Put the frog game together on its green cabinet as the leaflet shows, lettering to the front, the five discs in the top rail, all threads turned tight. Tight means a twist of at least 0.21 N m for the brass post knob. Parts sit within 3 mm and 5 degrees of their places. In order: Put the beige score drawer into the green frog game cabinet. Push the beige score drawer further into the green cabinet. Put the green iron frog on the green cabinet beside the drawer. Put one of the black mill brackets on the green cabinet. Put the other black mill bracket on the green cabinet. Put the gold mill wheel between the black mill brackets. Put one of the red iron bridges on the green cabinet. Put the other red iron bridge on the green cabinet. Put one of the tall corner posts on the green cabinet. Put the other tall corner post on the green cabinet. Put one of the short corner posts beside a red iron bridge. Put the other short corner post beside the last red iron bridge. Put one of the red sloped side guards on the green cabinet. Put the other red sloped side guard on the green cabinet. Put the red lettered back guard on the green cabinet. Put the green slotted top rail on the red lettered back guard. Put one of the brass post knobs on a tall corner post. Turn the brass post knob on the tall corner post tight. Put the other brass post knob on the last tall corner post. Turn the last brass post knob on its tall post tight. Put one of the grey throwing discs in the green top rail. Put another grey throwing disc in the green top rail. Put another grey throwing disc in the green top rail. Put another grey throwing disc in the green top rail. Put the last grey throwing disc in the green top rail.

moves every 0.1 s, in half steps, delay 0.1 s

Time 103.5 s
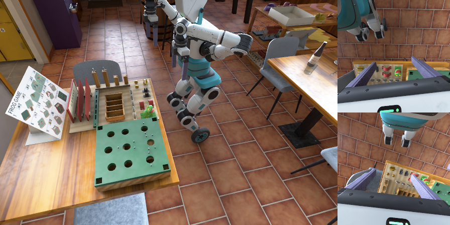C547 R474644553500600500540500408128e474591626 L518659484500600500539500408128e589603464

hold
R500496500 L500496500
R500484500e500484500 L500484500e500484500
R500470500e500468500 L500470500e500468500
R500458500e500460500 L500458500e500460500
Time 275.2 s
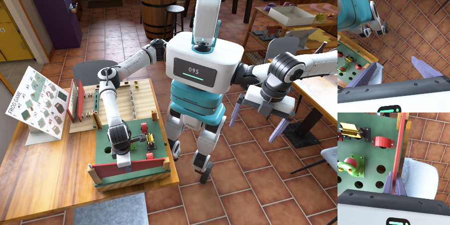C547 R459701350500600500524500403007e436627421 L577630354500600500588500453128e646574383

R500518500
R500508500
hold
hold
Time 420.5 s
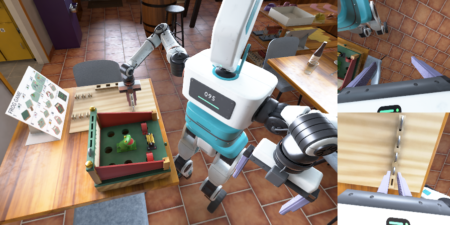C547 R445716472500600500597500524025e493615518 L567630301500600500572500430128e641573310

hold
hold
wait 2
R500510500
R500522500
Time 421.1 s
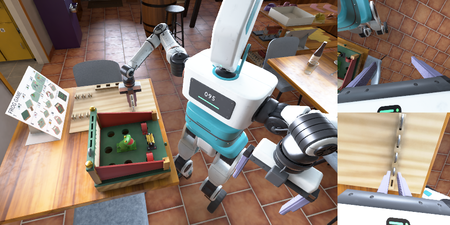C547 R445717472500600500597500524025e492615518 L567630301500600500572500430128e641573310

R500530500
R500532500500502500500
R500526500
R500518500
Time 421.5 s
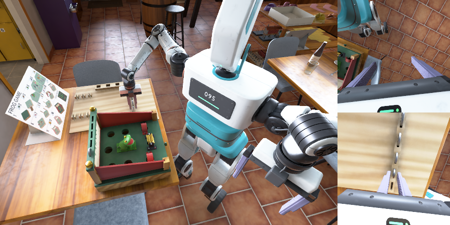C547 R445724472500600500597500523025e489616517 L567630301500600500572500430128e641573310

hold
hold
R502500501500500500475
hold
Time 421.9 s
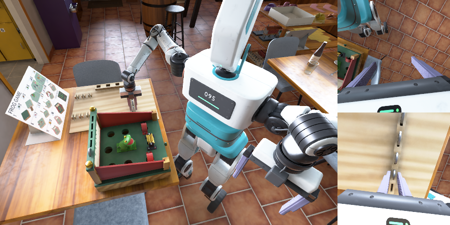C547 R445725472500600500597500523025e488616517 L567630301500600500572500430128e641573310

R500500500
hold
hold
hold
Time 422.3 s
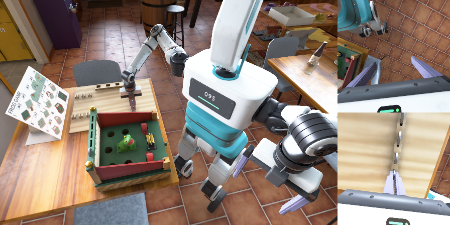C547 R445726472500600500597500523006e488616517 L567630301500600500572500430128e641573310

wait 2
R500486500
R501470498e518502506
R499448495e526502508
R495428485
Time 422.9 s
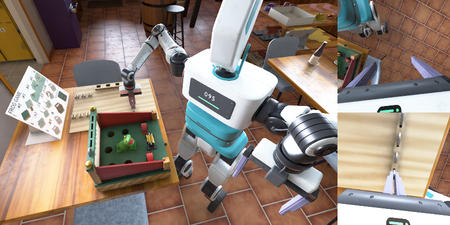C547 R445719471500600500597500523006e492616518 L567630301500600500572500430128e641574311

R491416472
R487412455
R482414443
R480416435500502500500e453514482
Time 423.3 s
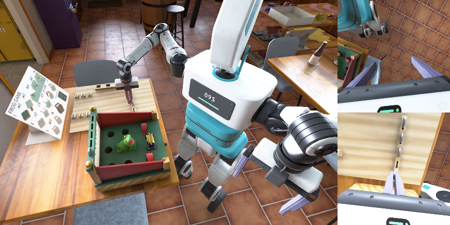C547 R442700462500600500597500523006e490615517 L567630301500600500572500430128e641574311

R478422430e439516474
R476428426e431510467
R476434421e425508459
R477440415e417510447
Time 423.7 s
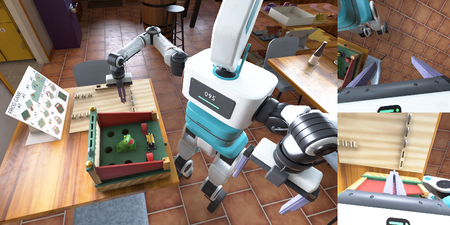C547 R437683446500600500597500522006e476618510 L567630301500600500572500430128e641573310

R478446411
R477452408
R476456405
R477460404
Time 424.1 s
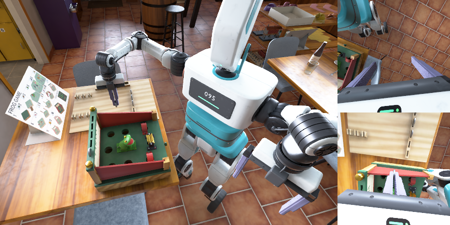C547 R431672426500600500597500522006e457618495 L567630301500600500572500430128e641573310

R478466402
R477470401
R475472400
R476474398
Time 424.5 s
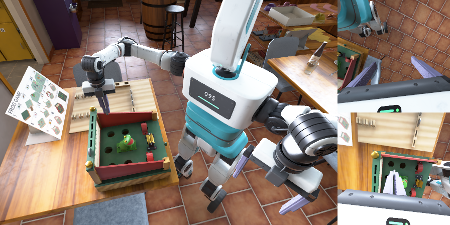C547 R426665404500600500597500522006e444617473 L567630301500600500572500430128e641573310

R476480398
R476486398
R475496400499498502500e486486400
R476506405e494488406
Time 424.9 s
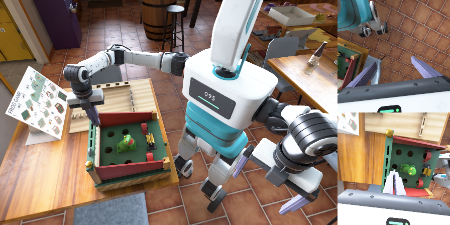C547 R421662381501600501597499523006e439615450 L567630301500600500572500430128e641573310

R481518422e500496428
R484526444497498501500
R491526472
R497520494
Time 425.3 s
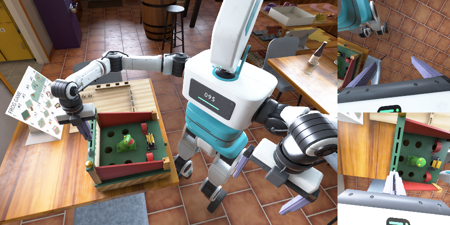C547 R417666368501600500597499524006e439615438 L567630301500600500572500430128e641574311

R500512500
R499506502
R500504500
hold
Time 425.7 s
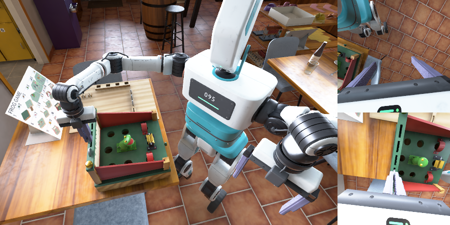C547 R417668368500600500597500524006e439616438 L567630301500600500572500430128e641574311

hold
R500498500
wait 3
R501504498500500500509
R503508499
R503510499
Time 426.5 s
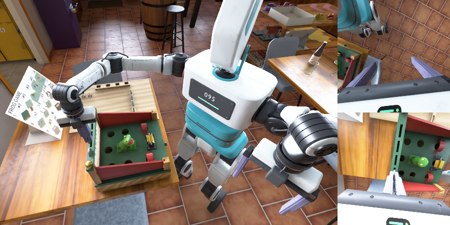C547 R417669368500600500597500524006e439616438 L567630301500600500572500430128e641574311

R500508500
R500508500
R499508502
R499512502
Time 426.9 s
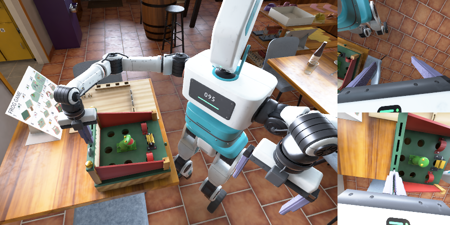C547 R418671368500600500597500524006e439617439 L567630301500600500572500430128e641574311

R500516500
R500516500
R500512500
R500506500500500500509
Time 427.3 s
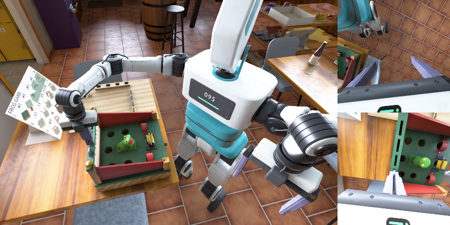C547 R418673368500600500597500524007e439618439 L567630301500600500572500430128e641574311

hold
hold
hold
hold
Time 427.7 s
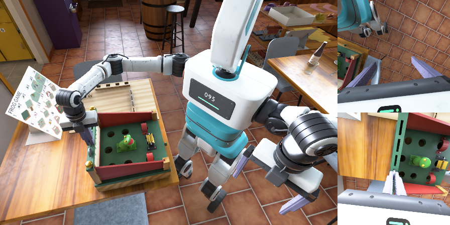C547 R418674368500600500597500524007e439618439 L567630301500600500572500430128e641574311

hold
R500506500500500500514
hold
hold
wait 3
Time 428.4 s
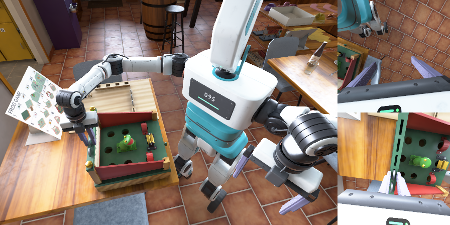C547 R418674368500600500597500524021e439619439 L567630301500600500572500430128e641574311

R500486500
R499470502
R501456510
R504452525
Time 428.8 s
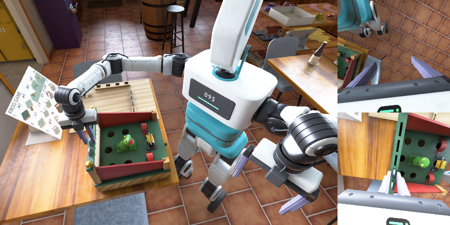C547 R418669369500600500597500524021e439616439 L567630301500600500572500430128e641574311

R508462558
R513478586500500500503
R515494599
R517504602
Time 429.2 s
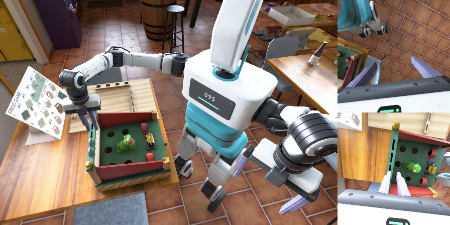C547 R420663385499600499597501524021e439616456 L567630301500600500572500430128e641574311

R520514602
R518522601
R518526601
R519530599
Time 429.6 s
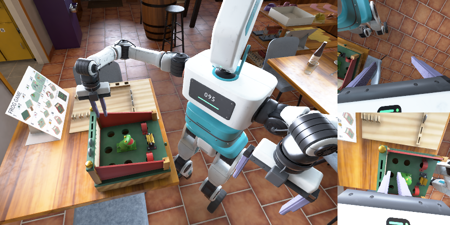C547 R424667408499600499597501524024e446618478 L567630301500600500572500430128e641574311

R520532597
R520534597
R519536594
R519538594
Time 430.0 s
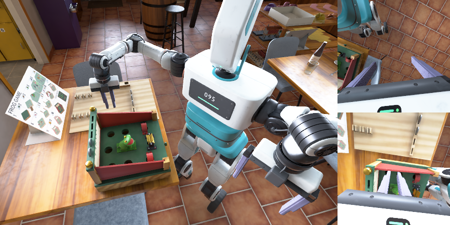C547 R429675430500600499597501524024e460619498 L567630301500600500572500430128e641574311

R519538594
R519540594
R519542592
R519544592501500498503e576496544
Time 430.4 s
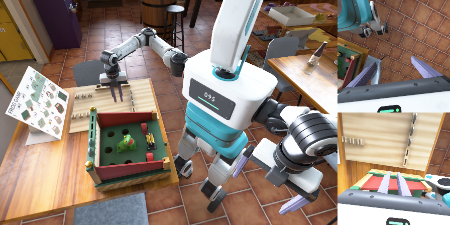C547 R433684451500600499597500524024e478616512 L567630301500600500572500430128e641574311

R519546592
R518550589
R519554587502500501500
R519556583e562496517
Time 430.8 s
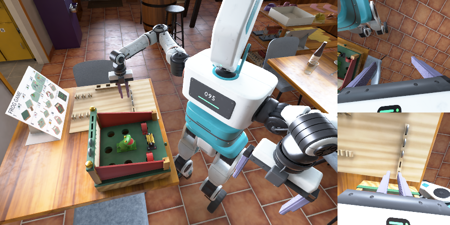C547 R438695471500600500597500524027e494615519 L567630301500600500572500430128e641573310

R516564576e544500512
R512568567e528502507
R510566547e512504503
R506560526e502512501
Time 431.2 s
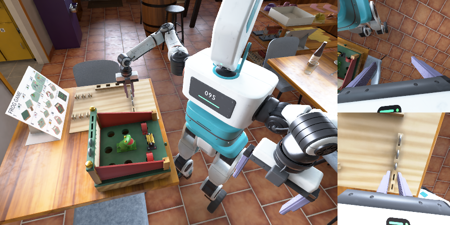C547 R441710485500600500597500524027e501615520 L567630301500600500572500430128e641573310

R501542510
R501526503
R500512500
hold
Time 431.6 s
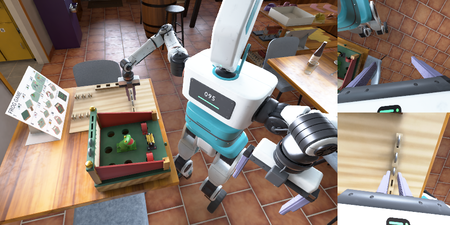C547 R441717486500600500597500524027e500617520 L567630301500600500572500430128e641573310

hold
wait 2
R502510501
R503522499
R501530498
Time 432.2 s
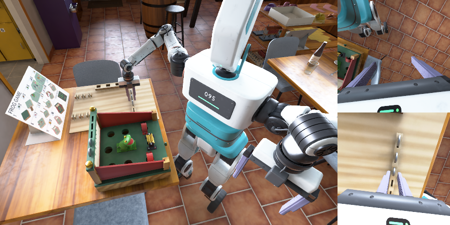C547 R442719486500600500597500524027e499617520 L567630301500600500572500430128e641573310

R500532500
R498526499
R500518500
R500510500
